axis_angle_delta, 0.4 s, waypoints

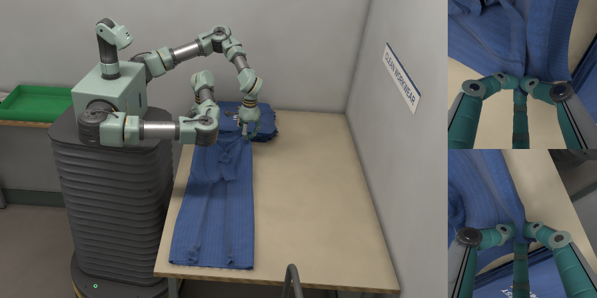R 326 162 921, 0 -1 -100, -55 83 -1, 4, tips 0 -14 145, 7 1 147, -9 3 146. L 513 185 921, 0 0 -100, -79 62 0, 3, tips 0 4 146, 10 -7 144, -9 -9 147. Base. Camera 658 -1330 1936, -13 80 -58, 98 18 4

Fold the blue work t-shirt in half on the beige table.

right position: 0.2 -1.6 5.8; rotation: -0.27 0.11 0.96 0.6; gripper: 2.6; thumb: 0.0 2.1 -1.3; index: -3.3 -1.6 -2.9; middle: 3.2 -1.6 -2.7
left position: 0.2 -1.7 5.8; rotation: 0.21 0.97 0.12 0.1; gripper: 2.8; thumb: 0.0 -2.6 -1.8; index: -2.6 1.6 -2.0; middle: 3.2 2.2 -2.9
base: 0.0 0.0 0.0
